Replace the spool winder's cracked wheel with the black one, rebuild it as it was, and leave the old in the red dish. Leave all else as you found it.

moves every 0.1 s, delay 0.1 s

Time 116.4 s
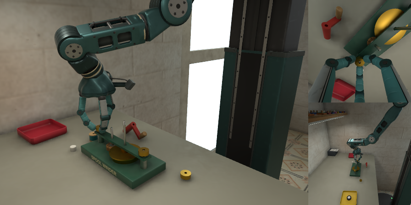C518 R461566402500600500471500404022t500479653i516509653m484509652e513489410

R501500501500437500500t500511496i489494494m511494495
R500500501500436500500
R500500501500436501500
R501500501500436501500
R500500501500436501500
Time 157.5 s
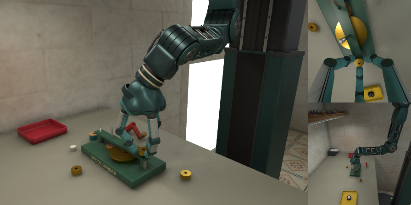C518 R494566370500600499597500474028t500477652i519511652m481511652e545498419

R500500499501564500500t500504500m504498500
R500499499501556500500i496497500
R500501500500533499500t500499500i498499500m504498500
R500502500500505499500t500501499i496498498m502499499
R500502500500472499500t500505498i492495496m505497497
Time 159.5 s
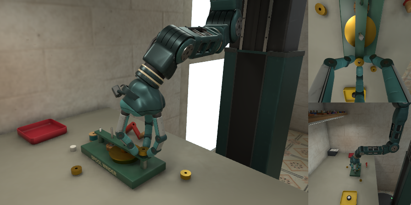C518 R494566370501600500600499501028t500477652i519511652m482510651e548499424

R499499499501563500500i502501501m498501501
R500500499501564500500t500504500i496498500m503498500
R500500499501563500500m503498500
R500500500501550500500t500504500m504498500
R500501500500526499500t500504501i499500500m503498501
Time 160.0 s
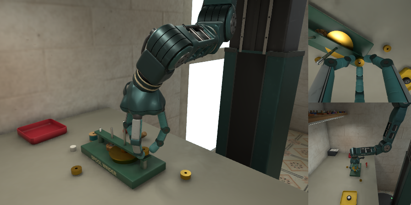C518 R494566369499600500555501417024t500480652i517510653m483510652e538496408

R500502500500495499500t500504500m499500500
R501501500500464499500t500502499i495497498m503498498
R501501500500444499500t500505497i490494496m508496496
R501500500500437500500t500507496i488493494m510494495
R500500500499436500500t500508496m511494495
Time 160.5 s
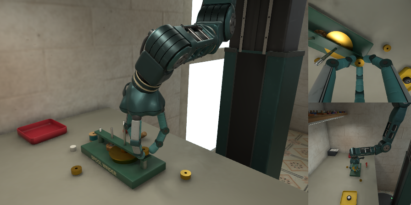C518 R494566369501600500590500456021t500481652i516509653m484509652e544498416

R500500500499437500500
R500500500499441501500m509495495
R500500500499448501500
R500500500499454500500i490494495m508495496
R499499500499467501500t500504498i495497498m504498498
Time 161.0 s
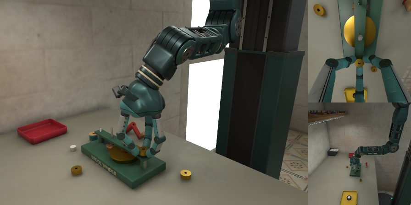C518 R494566370501600500587499550020t500481652i516509652m485509652e551499428

R499498499500484501500t500499500i500500501m500500501
R500498499500507500500i501500500m499500500
R500498499500528500500t500498500i501501500m499501500
R500499500500541500500t500498500i501501499m498501499
R500500500500551500500t500497500i503501499m497501499
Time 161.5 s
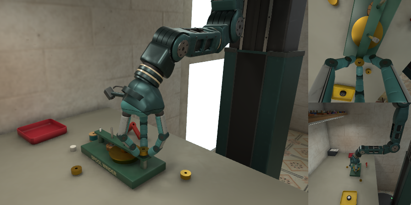C518 R494566369500600500594500533025t500479652i518510653m483510652e550499427

R499500500500558500500
R499500499500562500500
R499500499501564500500t500501500i499499500m500500501
R500500499501564500500t500504500i496498500m502499501
R500500499501562500500
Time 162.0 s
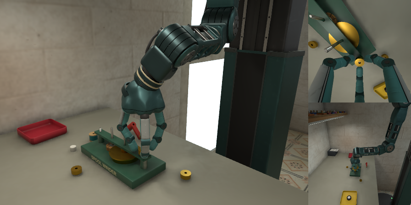C518 R493566369500600500581500442029t500477652i519511652m481511652e542497413

R500501500500543499500t500504500i496498500m504498500
R500501500500517499500t500504500i501500500m504498500
R501502500500484499500t500499500m504498500
R501501500500456499500t500502499i496498498m503498498
R501501501500441500500t500505497i491495496m506497496
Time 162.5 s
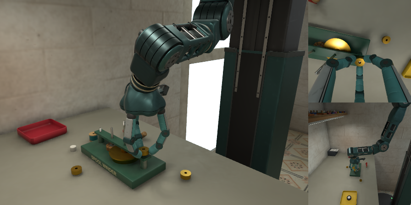C518 R494566369500600500567500426023t500480653i518510653m484509653e540497411

R501500501500437500500t500509496i489493495m508495495
R501500500500436500500m509494495
R500500500499436500500t500509496i490494495m510494495
R500500500499442500500
R500499500499449501500
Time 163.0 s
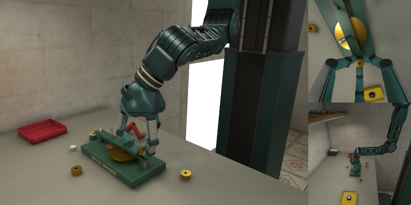C518 R494566370501600501597499525020t500481652i516509652m484509652e549499426

R500499500499456501500t500508497
R500499500498473500500
R500499500498489500500
R500500500499498500500t500507497i492495496m508494496
Rm508494496
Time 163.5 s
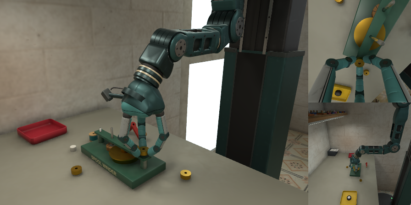C518 R494566370500600500578500562020t500482652i516509652m484509652e552499428

R500499499t500505498i494496497m506496497
Rt500502499i498499499m502498499
R500498500500503500500t500499500i501500500m499500500
R501498500500518500500t500499500m499501500
R501498500500534500500t500498500i501501500m498501500
R500499499500545500500t500498500i502501500m498501500
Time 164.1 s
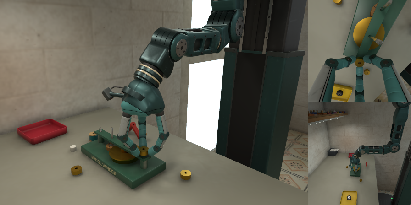C518 R494566370500600500591500542024t500479652i518510652m483510652e551499428

R500500500500554500500t500497500i502501500m498501500
R499500499500560500500
R499500499500563500500i501501500m499501500
R499500498500564500500t500504500i497498500m503498500
R500500499501564500500i496498500
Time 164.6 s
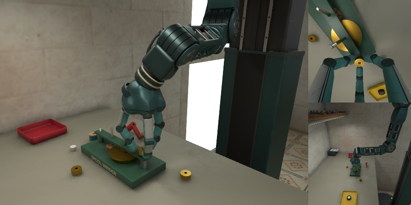C518 R494566370500600499589500454029t500477652i519511652m481511652e543498415

R500500500501556499500t500505500m504498500
R500501500501533499500t500499500m504498500
R500502500500505499500t500502499i497498499m502499499
R501502500500472499500t500505498i493496497m506497497
R501501501500449499500t500508497i489494495m509495495
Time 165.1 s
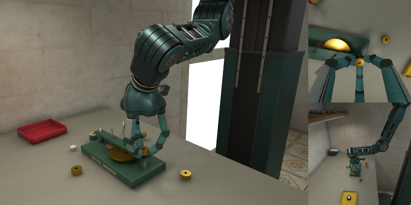C518 R494566369500600500550500413023t500480652i517510653m484509652e539496409

R500500501500438500500t500509496i489494494m510494495
R500500501499436500500
R500500500499436500500
R500500500499438501500t500508497
R500500500499445501500
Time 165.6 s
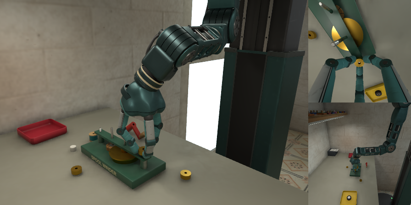C518 R494566369501600501599499514020t500481652i516509652m485509652e549499424

R500500500499451500500
R499499500499463500500t500505498i494497497m505497497
R499498500499480501500t500501500i499500500m501500500
R499498500500501501500t500499500i501500500m499500500
R500498500500524500500t500498500i501501500m499501500
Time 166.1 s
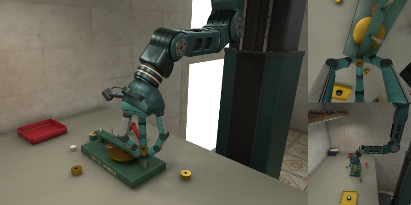C518 R494566369500600500579500561022t500480652i517510652m484509652e552499428

R500499500500539500500t500498499i502501499m498501499
R500500500500549500500t500497500i502501500
R499500500500556500500t500498500i502501500m498501500
R499500499500562500500
R499500498500564500500
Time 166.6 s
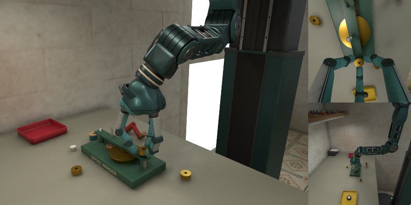C518 R494566370500600499597500477028t500477652i519511652m481511652e546498421

R500500499501564500500t500504500i497498500m503498500
R500500499501563499500
R500500500501548499500t500504500
R500501500t500504500i499499500m501499500
R501502500500491499500t500501499i498499499
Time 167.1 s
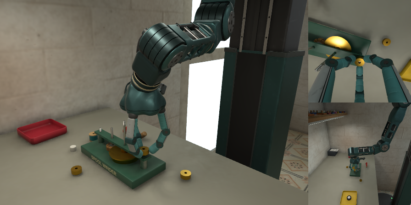C518 R493566369499600500545500411023t500480652i518510652m483510652e537496407

R501502500500461499500t500504498i494496497m506496497
R501501500500443500500t500507496i490494495m510494495
R500500500499437500500t500506498i493496497m507496497
R500500501499437500500t500506498i492496497m507496497
R500500501499436500500t500507497i492495496m508495496
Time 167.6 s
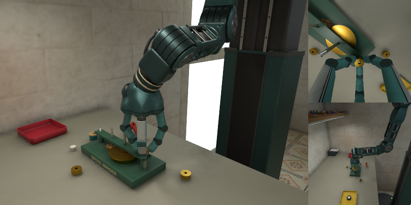C518 R494566369501600500598499479021t500481652i516509652m485509652e546498420

R500500500499441501500t500508496i490494495m509495495
R500500500499448501500
R500500500499454500500t500507497i492495496m508495496
R499499500499469500500t500503499i497498499m503498499
R499498500t500500501i501500500m499500500
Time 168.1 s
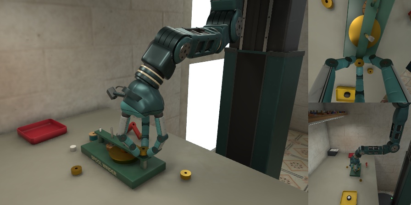C518 R494566369501600500582499557020t500481652i516509652m485509651e552499428

R500498500500511500500t500499500m499501500
R500498500500531500500t500498500i501501500m499501500
R500499500500544500500t500498500i502501500m498501500
R500500500501553500500t500497500m498501500
R499500499501559500500
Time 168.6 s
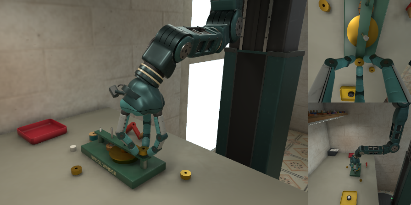C518 R494566370501600500598499521026t500478652i518511652m482510652e549499425

R499500499500563501500i501501500m498501500
R500500499500564500500t500503500i498499500m502499500
R500500499501563500500t500505500i496498500m504498500
R500500499501559499500
R500501500501539499500t500505500i496498500m504498500
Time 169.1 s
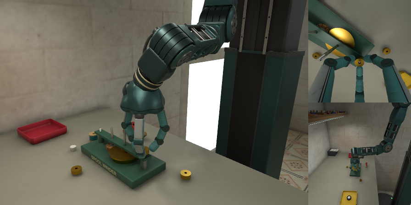C518 R494566369499600500564500423024t500480652i517510652m483510652e539496409

R500502500500512499500t500502499i498499499m502499499
R501502500500478499500t500505498i494497497m506497497
R501501500500452500500t500507496i490494494m510494494
R501501501500439500500t500509496i489494495m510494495
R500500501500436500500t500508496i490494495
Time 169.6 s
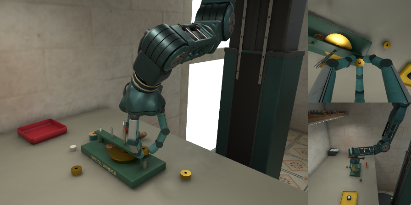C518 R494566369500600500577500436020t500481652i516509652m484509652e543498415

R500500501500436500500
R500500501499437500500
R500500501499443501500
R500500501499449501500
R499500500499459501500
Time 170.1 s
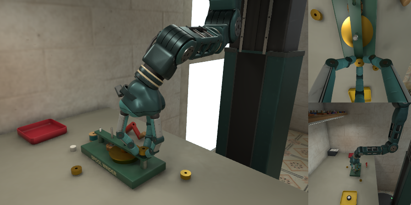C518 R494566369500600501590499544020t500481652i515509652m485509652e551499427

R499500500499475500500
hold
hold
hold
R499499500t500505498i494496497m506496497
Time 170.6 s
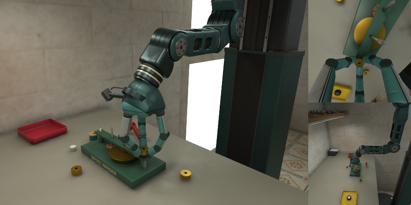C518 R494566369500600500578500562020t500481652i516509652m485509652e552499428

R499498500499503500500t500501499i499499499m501499499
R500498500500518500500t500499500i501500500m499500500
R500499500500534500500t500499500i501501500m499501500
R500499499500545500500t500498500i502501500m499501500
R500500500500554500500t500498500i502501500m498501500
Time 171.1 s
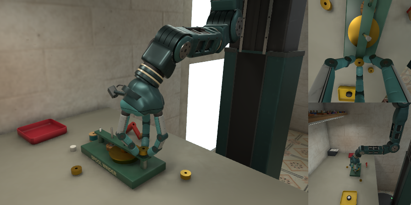C518 R494566370501600500598499518025t500478652i517510652m483510652e550499426

R500500499500560500500t500498500i502501500
R499500498500563501500i502501500m498501500
R499500498501564500500t500504500i498499500m503498500
R499500499501564499500
R500500500501556499500t500505500
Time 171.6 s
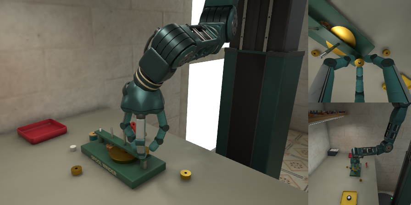C518 R494566369500600499568500427024t500480652i518510652m483510652e541497412

R500500500501534500500t500505500i497498500m504498500
R500501500500505500500t500502499i498499499m503498499
R501501500500472499500t500505498i494496497m506496497
R502501500500448499500t500506496i491495495m508495495
R501501501500438500500t500507496i491495495m509495495
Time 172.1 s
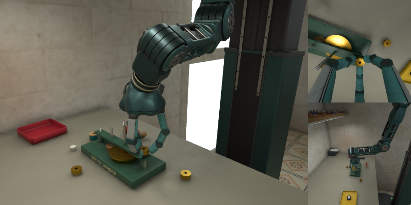C518 R493566369500600500580500440021t500481652i517510652m485509652e541497412

R501501501500436500500t500508496i490494495m510495495
R501500501500436500500
R501500501499437500500
R500500501499444500500
R500500501499451501500
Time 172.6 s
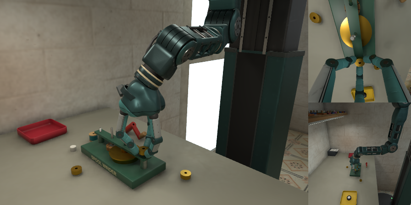C518 R494566369501600501592499539020t500482652i516509651m485509652e550499426

R500500501499462501500t500504499i495497498m505497498
R499499501499479501500t500501500i499500500m501500500
R500498501499501500500t500499500i501500500m499500500
R500499501500523500500t500498500i501501500m499501500
R500499500500538500500t500498499i502501499m499501499
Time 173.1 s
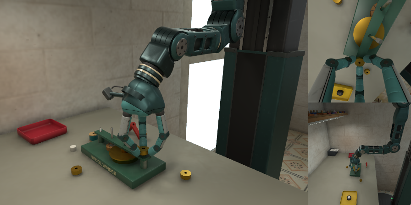C518 R494566369500600500590500544024t500479652i518510652m483510652e551499428

R500500500500549500500t500498499m498501499
R500500499500557500500
R499500499500562500500
R499499498500563501500t500498501i502501502m499501501
R499500499501564500500t500503501i497498502m502499501
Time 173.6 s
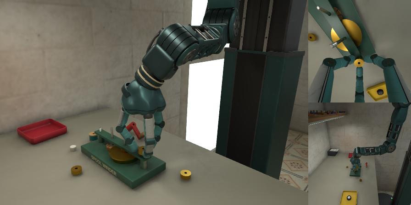C518 R494566369499600499584500446029t500477652i520512652m481511652e544498417

R500500499501563500500i493496501m503498501
R500500500500548499500t500504500i496497500m504498500
R500501500500523499500t500505500i495497500m502499500
R500501500500491499500t500502499i496498498m503498498
R500501499500461500500t500505498i492495496m507496497
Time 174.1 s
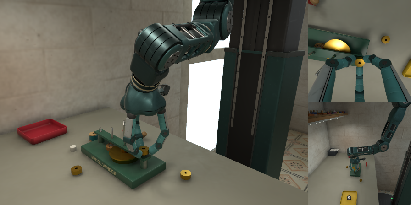C518 R494566369500600500556500417022t500480653i516509653m483510653e538496408

R500501499500443500500t500508496i488493493m511494494
R500500500500437500500t500509496i488493493
R500500500500436500500
R501500500499436500500
R500500500499441500500
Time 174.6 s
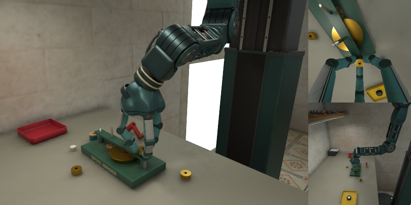C518 R494566369501600501599499512020t500481652i516509652m484509652e548499423

R500500500499448501500
R500500500499455501500t500507497i490494495m508495496
R500499500499469501500t500503499i496497498m504498499
R500498500499487500500t500499500i501500500m499500500
R500498500500511500500
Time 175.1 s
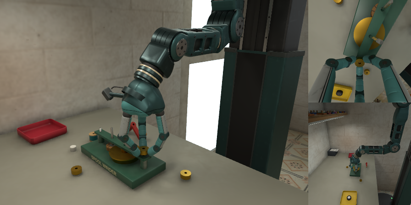C518 R494566369500600500580500561023t500480652i517510653m483510652e552499428

R500499500500532500500t500498500i501501500m498501500
R500500500500544500500t500498500i501501500
R500500500500552500500t500496500i502501500m497502500
R500500499501559500500t500497500i503502500
R500500499500563500500
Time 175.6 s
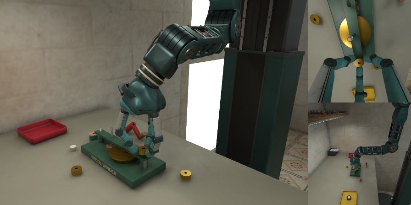C518 R494566370500600500599500490029t500476652i519511653m481511652e547499422

R499500499500563500500t500503500i496498499m502499500
R499500499500563500500t500505500m504498500
R500499499501560499500t500505500
R500500500501539499500t500505500i496497500m504498500
R500501500501511499500t500500499i501500500m504498500
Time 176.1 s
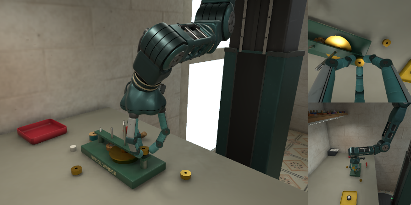C518 R494566369499600500544500410022t500480653i517510653m484510653e538496408

R501502500500478499500t500503499i495497498m503498499
R501502500500452499500t500506497i491495495m507496496
R501501501500439500500t500509496i489493494m509495494
R501500501500436500500t500509496i489493494m510494494
R501500501499436500500
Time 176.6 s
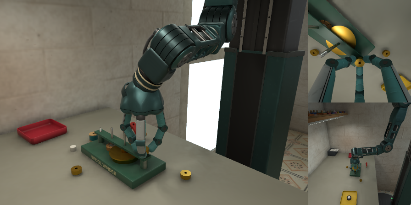C518 R494566369501600501597499476020t500481652i516509652m485509652e545498418

R501500501499437500500
R500500501499443501500
R500500501499450501500
R500500501499459500500
R499500500499476500500
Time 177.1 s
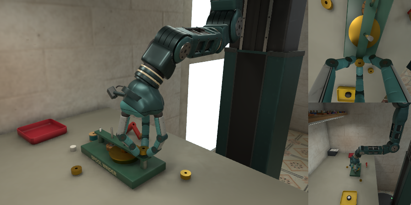C518 R494566369500600500581499559020t500481652i516509652m485509652e551499428

hold
R500500500499498500500
hold
R500500500500500500500t500505498i492495496m507496497
Rm506497497
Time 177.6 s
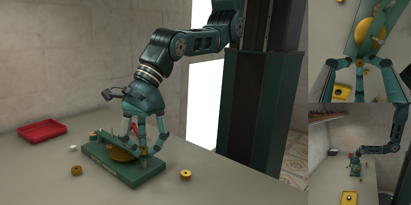C518 R494566369500600500578500562020t500481652i516509652m485509652e552499428

hold
Rt500503499i495497498m504498498
R500498500t500501500i499499500m501499500
R500498500500505500500t500499500i501500500m499500500
R500499500500521500500t500499500i501501500
R500499500500537500500t500498499i502501499m498501499
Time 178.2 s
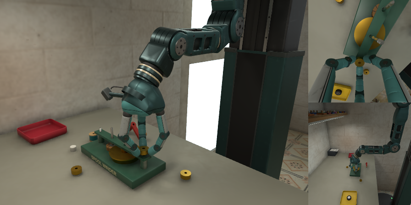C518 R494566369500600500585500552024t500479653i517510653m483510652e551499428

R500499500500547500500t500498499
R500500499500555500500t500498500i502501500m498501500
R499500499500561500500i502501500m498501500
R499500499500563500500
R499499499501564500500t500504501i497498501m503498501
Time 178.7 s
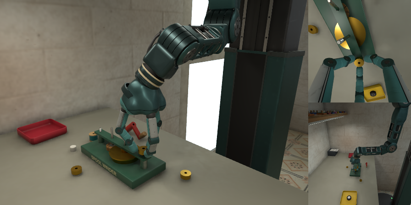C518 R494565370500600499591499460029t500477652i520511652m481511652e545498418

R500500499501564500500t500505500m503499501
R500500499501552500500t500505500i496498500
R500501500501528499500t500501500i495497500m504497500
R500501500500498499500t500504498i496497498m504498498
R501501499499467499500t500507497i491495496m508496496
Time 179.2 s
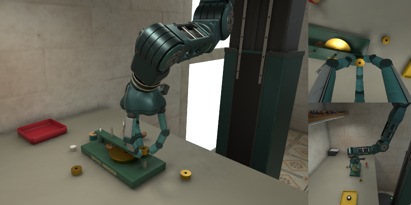C518 R494566369500600500545500410023t500480653i517510653m484509653e538496408

R501501500500446500500t500509496i489494494m509495495
R500501500500437500500t500509496m509495495
R500500500500435500500t500509496i490494494m510494495
R501500500499436500500
R501500500499440501500
